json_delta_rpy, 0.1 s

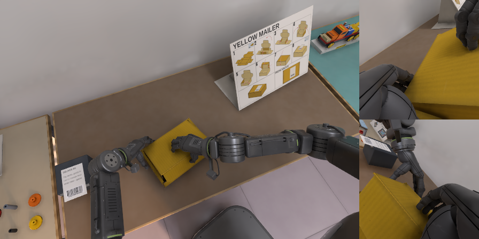R 474 14 117, 13 24 -96, 90 38 22, 58, tips 14 3 104, 17 73 105, 4 75 104, -10 71 102, -22 70 93. L 563 103 64, -31 -29 -91, -69 73 0, 81, tips 13 9 103, 16 -93 103, 4 -89 105, -10 -89 102, -23 -87 86. Base. Camera 296 134 793, 39 -25 -89, -59 -81 -3

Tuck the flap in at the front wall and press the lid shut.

{"right": {"grip": 0.54, "thumb": {"thumb_x": -0.9, "thumb_y": -2.2, "thumb_z": 1.0}, "index": {"index_x": 0.0, "index_y": 1.7, "index_z": 0.1}, "middle": {"middle_x": 0.1, "middle_y": 1.1, "middle_z": 0.8}}, "left": {"grip": 0.90, "index": {"index_x": 0.4, "index_y": 2.0, "index_z": 1.0}}}
